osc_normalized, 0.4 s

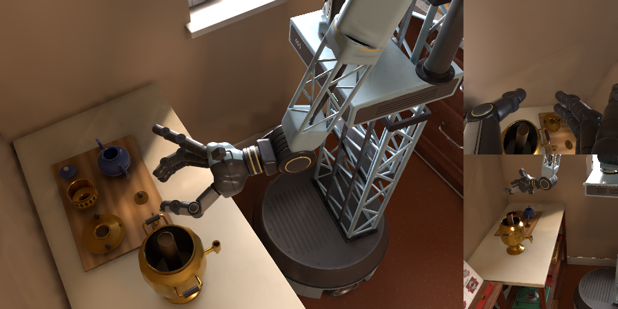R 631 266 1265, 97 -14 -21, -11 -98 17, 56, tips 0 -41 176, 30 126 156, 0 39 178, -30 39 178. Camera 646 802 2077, -17 -56 -81, -94 34 -4

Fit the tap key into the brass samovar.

[0.100, -0.150, -0.213, -0.010, 0.134, 0.019, 0.26, 0.000, 0.000, 0.000, 0.000, 0.000, 0.000, 0.000, 0.000, 0.000, 0.000, 0.000, 0.000]
